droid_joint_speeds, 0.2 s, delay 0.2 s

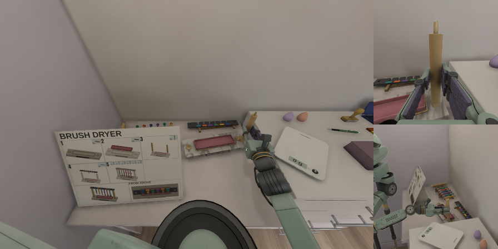R joints 116 68 -99 142 -150 23 39, 685 -139 146, 97 20 -11, 20 -98 0, 22. Torso joints 611. Base. Camera 234 23 563, 68 20 -71, 28 -96 0

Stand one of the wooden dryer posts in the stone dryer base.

[-0.25, -0.31, 0.15, -0.14, 0.16, 0.24, -0.33, 0.89, 0.001, 0.000, 0.000, 0.00]
